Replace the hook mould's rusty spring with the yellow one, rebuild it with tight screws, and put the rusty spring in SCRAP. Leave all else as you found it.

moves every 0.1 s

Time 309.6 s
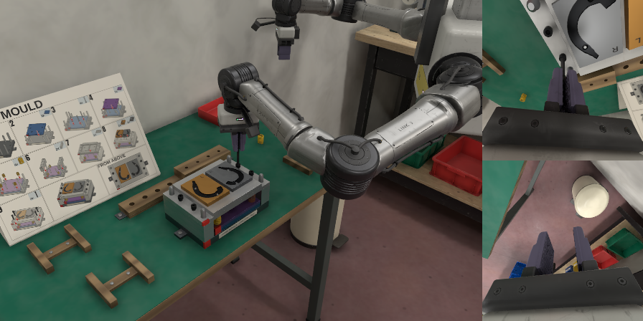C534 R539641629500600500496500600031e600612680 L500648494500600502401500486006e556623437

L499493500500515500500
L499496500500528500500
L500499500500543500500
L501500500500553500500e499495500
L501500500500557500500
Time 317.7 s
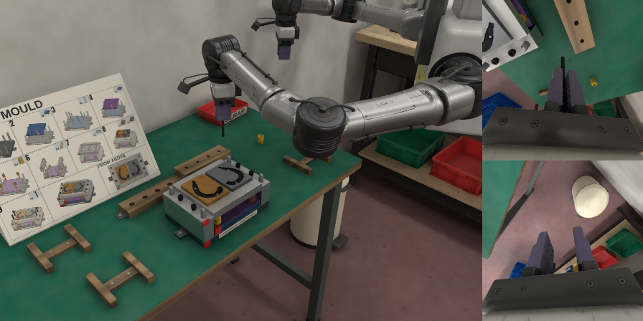C534 R539641629500600500496500600031e600612680 L490641519501600500492500600006e542613459

L492504519500543499500
L493506517500540499500
L494509515500534500500
L496516510500524500500
L498523505500514500500
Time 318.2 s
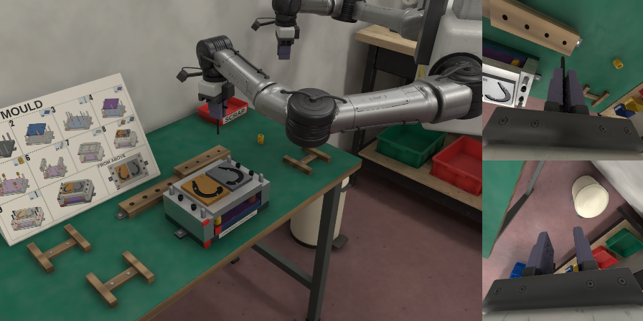C534 R539641629500600500496500600031e600612680 L486645527502600499556500583006e539613468

L500525502
L500521501
L500512500500500500500
hold
hold
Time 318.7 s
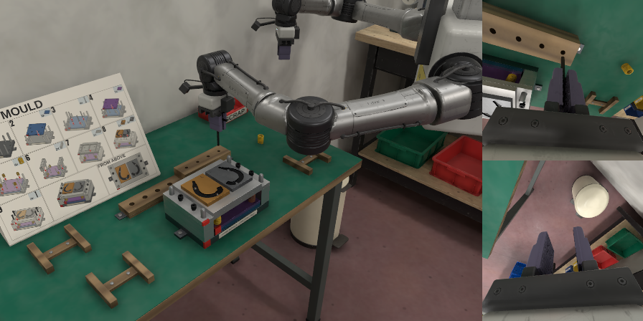C534 R539641629500600500496500600031e600612680 L486654528502600499560500580006e540617468

hold
hold
L500507500
L501513500
L501515500
L501513500
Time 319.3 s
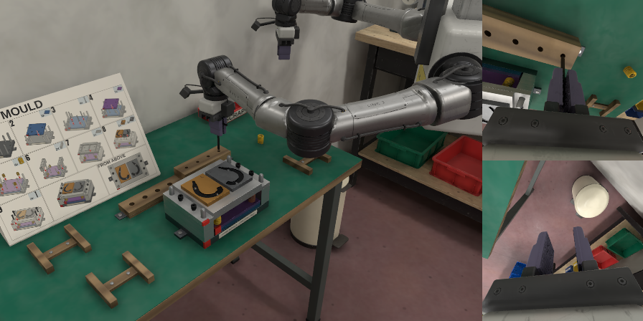C534 R539641629500600500496500600031e600612680 L486659528502600499560500580006e540620468

L500513500
L499515500
L500518500
L501517501
L500510500
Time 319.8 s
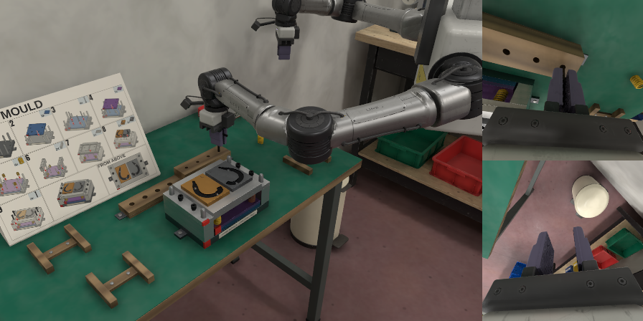C534 R539641629500600500496500600031e600612680 L486667528502600499560500580006e540624469

hold
hold
hold
L500500500500500500520
hold
hold
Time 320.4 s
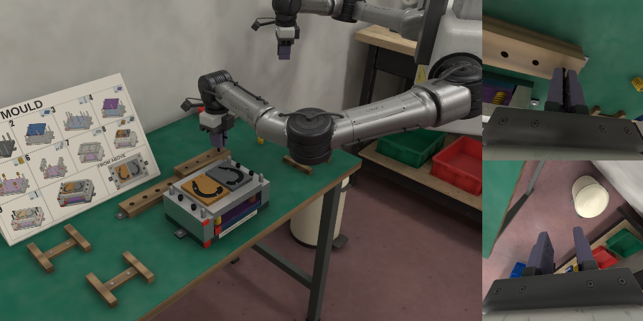C534 R539641629500600500496500600031e600612680 L486668528502600499560500580006e541624468

hold
hold
hold
hold
hold
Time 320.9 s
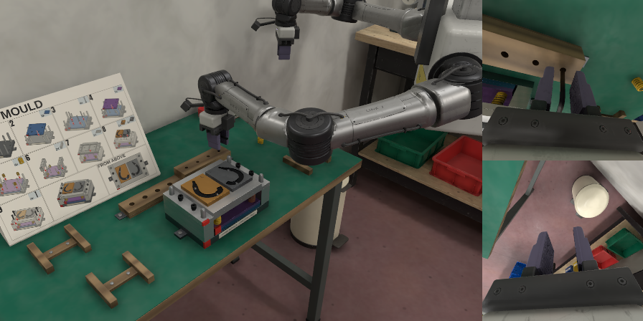C534 R539641629500600500496500600031e600612680 L486668528502600499560500580026e541624468

L500498500e499496500
L500491500e499492499
L500483500
L500473500
L500467500
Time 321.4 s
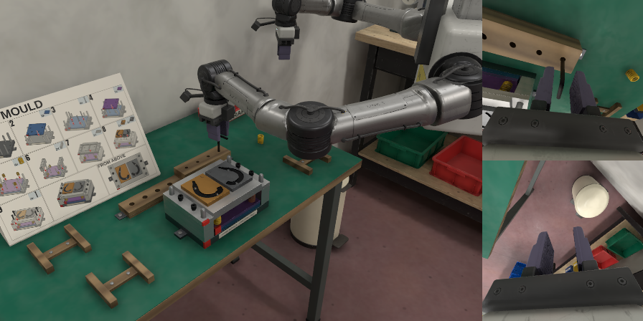C534 R539641629500600500496500600031e600612680 L486659528502600499560500580026e540620468

L500466500
L500468501
L500476501
L500484500
L500492500
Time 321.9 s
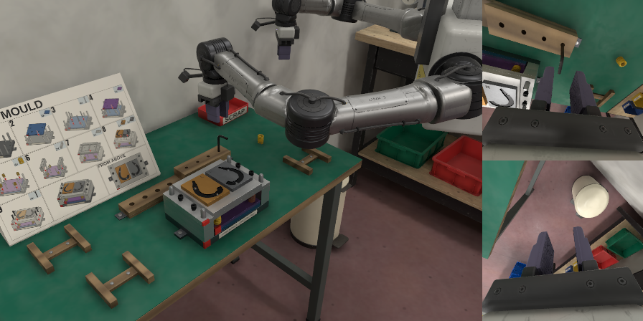C534 R539641629500600500496500600031e600612680 L486645528502600499560500580026e539614469

hold
hold
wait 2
B500500503
B500500511
B500500523
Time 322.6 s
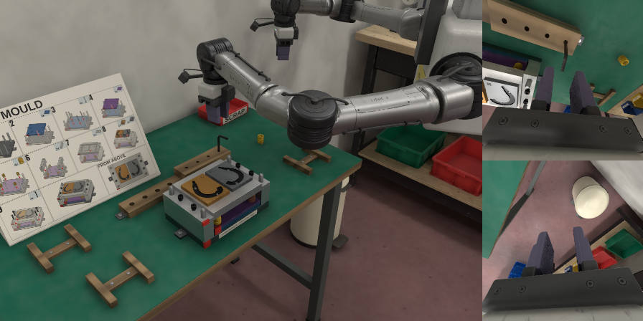C534 R537641627500600500494500600031e598612680 L487646525502600499559500581026e540613467

B500500535
B500500545
B500500554
B500500563
B500500570
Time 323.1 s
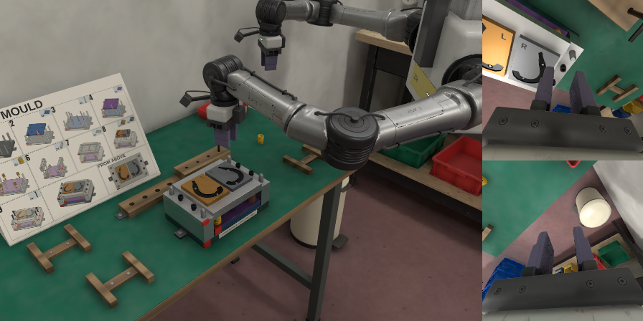C534 R523641602500600500474500597031e575612667 L494645492502600499541500591026e556613448

B500500573
B500500576
B500500577
B500500576
B500500572
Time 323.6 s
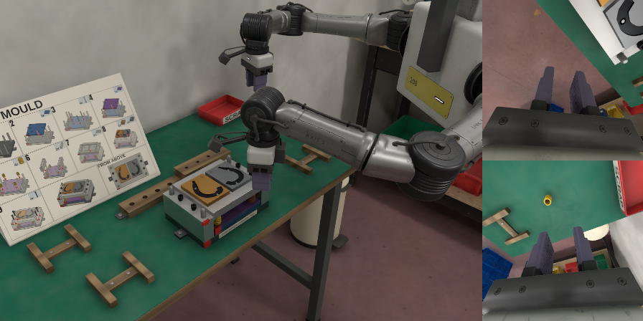C534 R513641562500600500448500585031e544612640 L517645448502600500513500599026e589613424

B500500566
B500500560
B500500552
B500500542
B500500531
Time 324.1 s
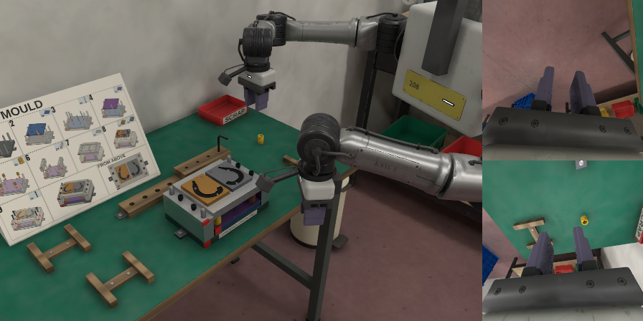C534 R513641534500600500432500573031e526612614 L539645423502600500493500600026e616613413

L500500501 B500500519
B500500508
hold
hold
hold
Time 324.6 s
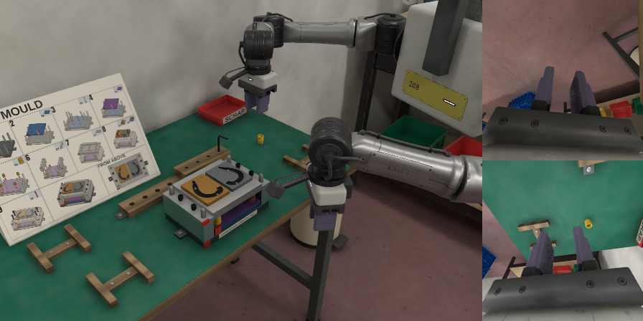C534 R513641531500600500430500571031e524612610 L542645421502600500491500600026e621613412

hold
L488505498498503507505
L473510497496507515514
L460514496494510523500
L451516494492513530516
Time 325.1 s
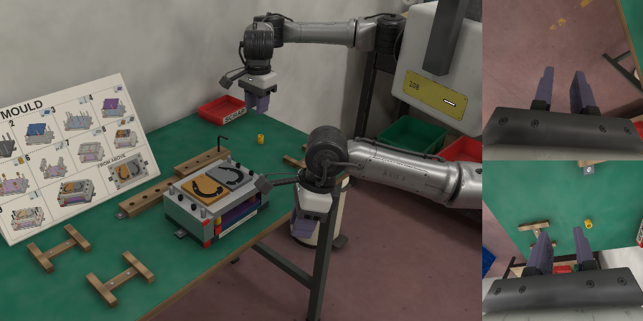C534 R513641531500600500430500571031e524612610 L529650419476597495502506600028e620617413

L446514495489516534500
L446508497487518536500
L449502502485519536500e502519503
R498500498499500500507 L455498506484520535500
R492500489494501498500 L463493510482522534500
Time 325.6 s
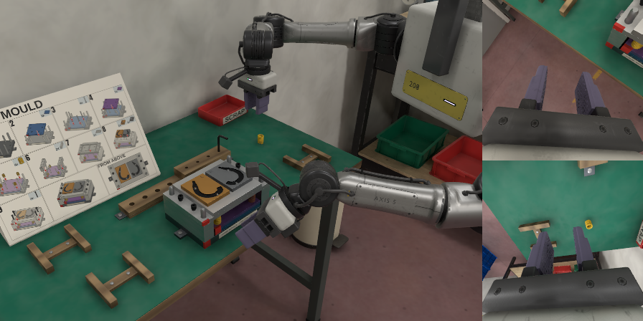C534 R512641530500600498430501571031e524612610 L502653419421561493522540589042e620627415

R484501479488502495522 L471492514481522533500
R475501467481504492500 L478492521480523532500
R468501459476504490536 L485494527478524530500
R465500455473505489500 L493496532478525529500
R464499453472505489540 L501501535477526527500
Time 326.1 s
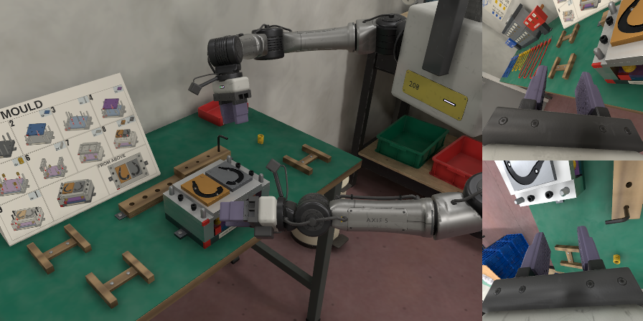C534 R497641510516590459439542568045e523619602 L493650433403511520520582553042e619631417

R464499453473505489540 L509508538476527525500
R464500455474504488540 L515516543476528522500
R468504460476503489535e504513460 L519522542478527517500
R472511466480503491500 L519525537480525513500
R479521475487503495500 L516522527484520510500
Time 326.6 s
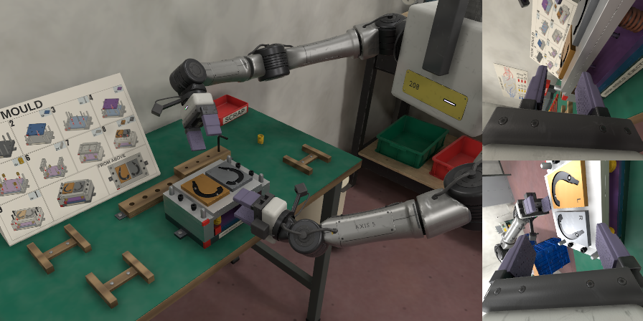C534 R480644488528561426455577546090e525627581 L502660454423498563503600508042e613628421

R487529484494502498500 L511516518489514506500
R492529491498501499500 L506509509494508502500
R495523494
R497512497 L500500500
R499504499
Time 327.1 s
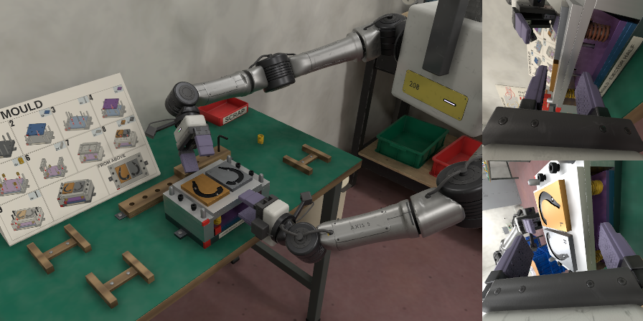C534 R476655485528558424457579544093e528630570 L504663457429500571500600500042e611629423

hold
hold
R504504497 L492500507
R507507493 L484500515
R507509493 L480500521
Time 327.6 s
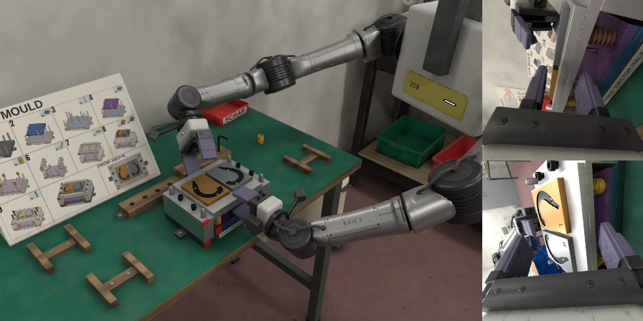C534 R478657483528558424457579544093e528632570 L500663462429500571500600500042e608629426

R507509493 L480500521500499501500
R508509493 L483500518
R507508493 L486500514
R504505496 L488500511
L490500509
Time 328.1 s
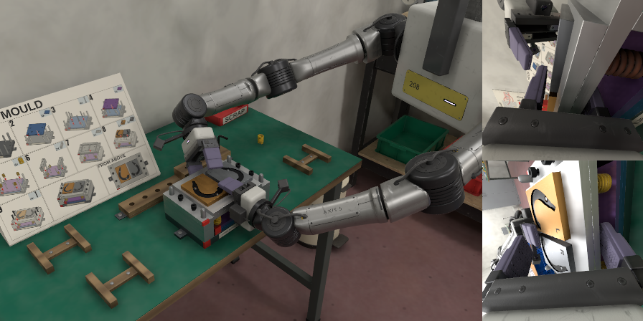C534 R482661480528558424456579544093e529635570 L491663470429500570499600500042e600632436

L494500506
hold
hold
L500500499500500500460
L500500500500500500460
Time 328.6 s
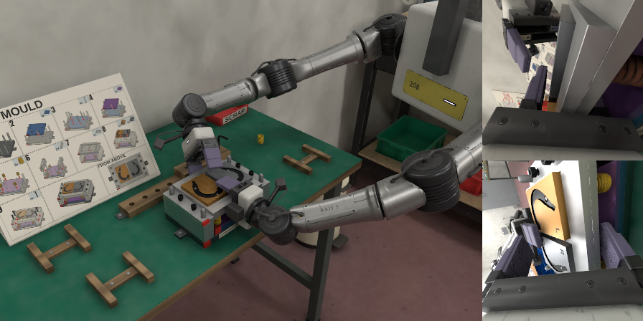C534 R481661480528558424457579544093e529635570 L490663471429500570500600500041e599632438

L500500500500500500460
L500500500500500500464
hold
hold
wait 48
R501497499 L499497500
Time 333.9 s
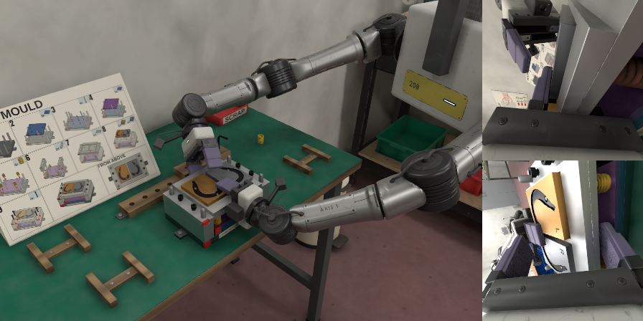C534 R481661480528558424457579544093e529635570 L490663471429500570500600500030e599632438

R501495498 L499495501501500501500
R500493499 L498491501
R500491499 L498487501
R499488499 L497484501501500502500
R499486499 L497482501501500502500
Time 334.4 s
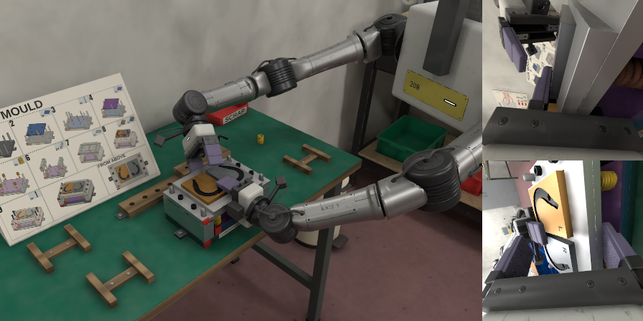C534 R482658480528558424457579544094e529634570 L490662471429499570500600501030e599632438

L497484501
R499493498
hold
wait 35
R499491498 L497485501
R499488498 L497480501500500501500
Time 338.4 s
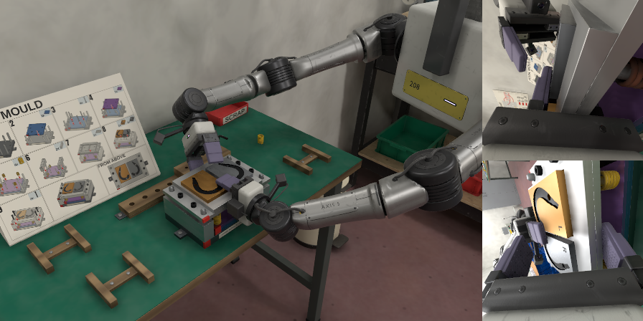C534 R482656480528558424457579544094e529634571 L490660471429500570500600501030e599631437

R499484498 L497477501
R499484498 L497477501
R499483498e497491503 L497477501
R499481498e497490503 L497475501
R499480498e497490502 L497473501
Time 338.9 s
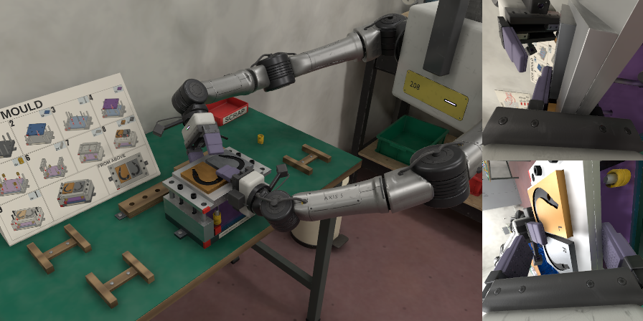C534 R482650480528558424457579544094e527630572 L491653471428501570501600500030e600626434

R498478497 L496472500
R497477497 L495471500
R497476497 L494470500501501503500e498484498
R497469498 L495466501504501505500
R497461498 L496461501507501508500
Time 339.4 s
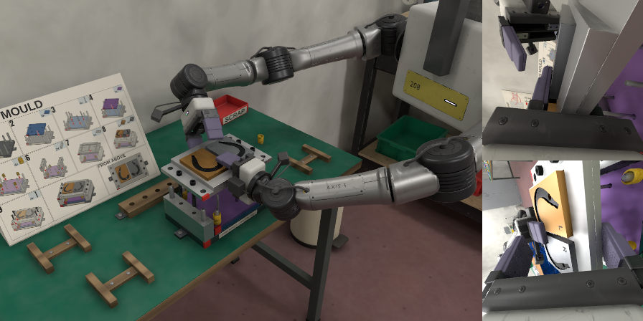C534 R482639480528558424457579544094e526625572 L491643471429496570498600504030e601620432

R498456498 L496459501510501511500
R498455497 L496461500511501513500
R499456497 L496463500512500514500
R500458496 L496465500513500514500
R500460495 L496467500513500514500
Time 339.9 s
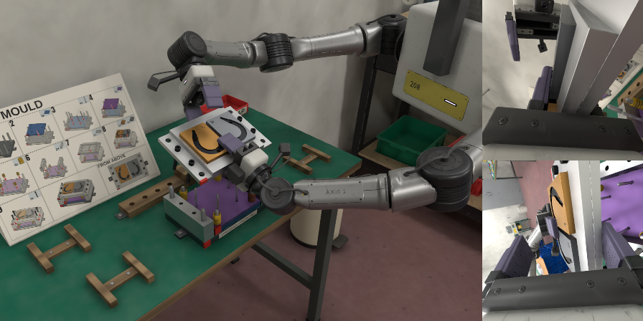C534 R483618480528558424457579544094e525615570 L491629471433466566477594524030e601627433

R501463495 L496469500513500514500
R502466494 L497472500512500514500
R503470494e501481495 L497475500512501514500
R503474493e501482495 L497479499512500514500
R503479493 L497482500512500513500
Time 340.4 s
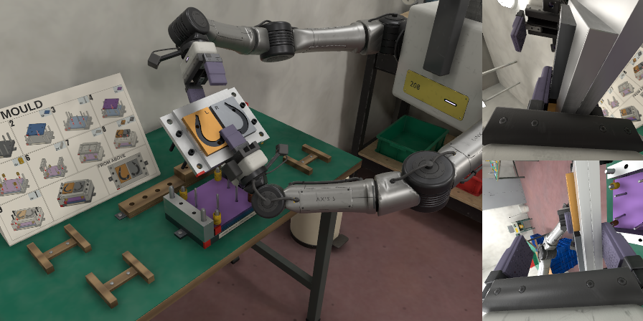C534 R485605477528558424457579544094e526605567 L492623470444437554456578544030e598635441

R502484494 L497485500510500510500
R501488496 L497486501506500508500
R500491497 L496487501503500505500
hold
hold
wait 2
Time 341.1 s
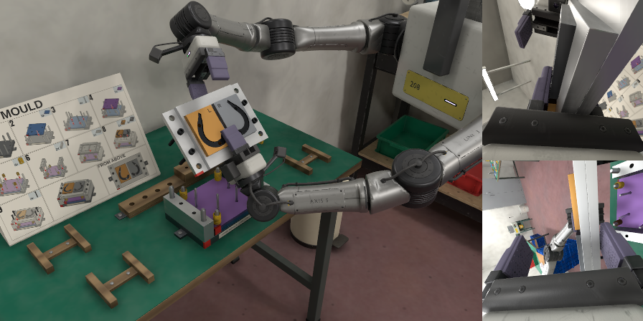C534 R486602476528558424456578544094e526603566 L492622470450429549450570551030e595638448

hold
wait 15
R493497504 L495485501500500502500
R488497511 L496482500
R493495520500500500500 L503481494501500503500e504492488
R503493525 L512481485
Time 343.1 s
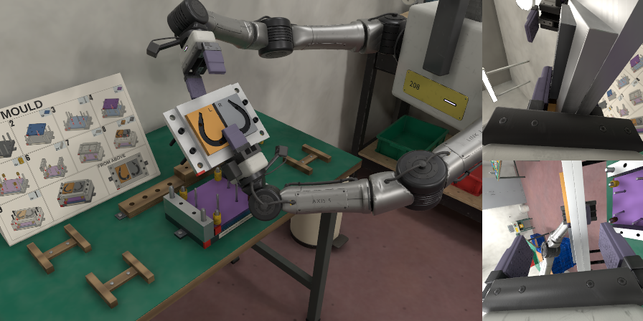C534 R484600483528558424456579544093e525603569 L493621468449430550450572549030e596637445

R515497525502500501500 L521484475
R523503520504499502489 L527485469
R521513506509498505500 L531485465
R514519493514498507480 L532485464e530498466
R510521486516498508500 L531484463
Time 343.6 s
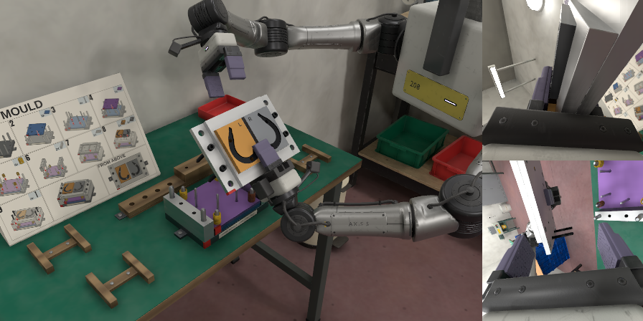C534 R495606488524572435449567554086e523608581 L511621452449430550450572549030e612639426

R509520485516497508474 L531484463
R510521486516497508500 L532485464
R510521487516497508483e504491482 L532485465
R510520486516497508500e505490479 L529485467
R510519486516497507490e506491477 L524484471
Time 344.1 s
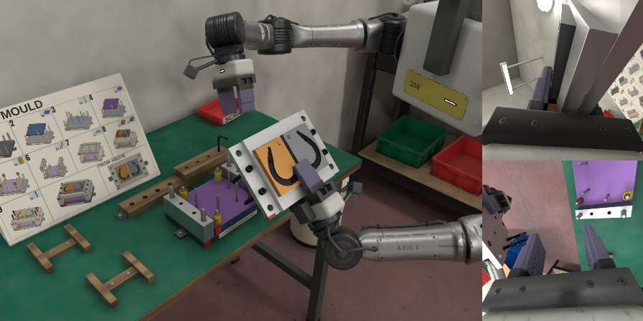C534 R501619481515591461438539568051e525603571 L529621433449430550450571549030e631638412

R509519486516497507500 L517485477
R509520487517498508487 L511485485
R509523487517497507500 L504486492
R509525487516497506493
R508533488514497506500
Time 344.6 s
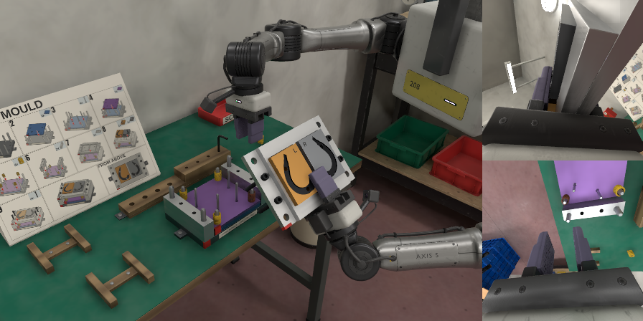C534 R507632475504600491431509572030e530601556 L534620428449430550450571550030e637637408

R507541490512498505500
R503545493507499503500
R500544496e501521499
R498535498e499515501
R497523498 Le496496500
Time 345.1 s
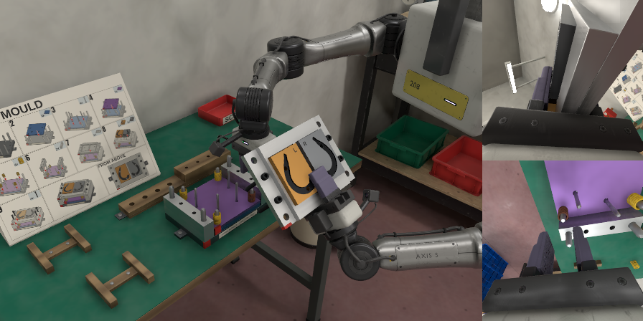C534 R509655473500600500429500571030e532611551 L534621428449429550450571550030e637637408

R497511498
hold
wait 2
R498498498
hold
R497497497
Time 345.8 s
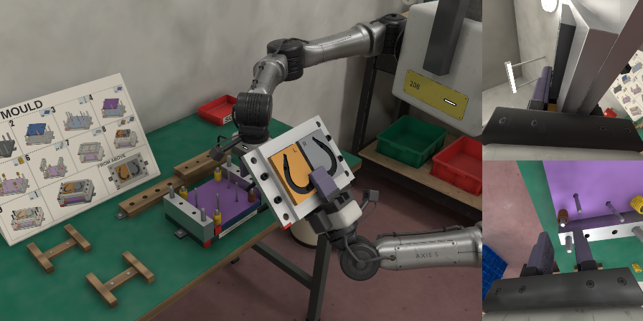C534 R509657473500600500429500571030e532612551 L534620428449430550450571550030e637636408

R496497496
R496497496
hold
hold
hold
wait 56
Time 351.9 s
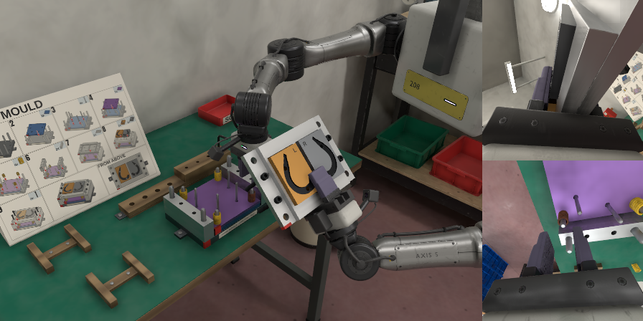C534 R509656473500600500429500571030e532612550 L534620428449429550450571550030e637636408

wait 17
R498500498
R497509498
R497519498500500501500
R497523497
R498521497
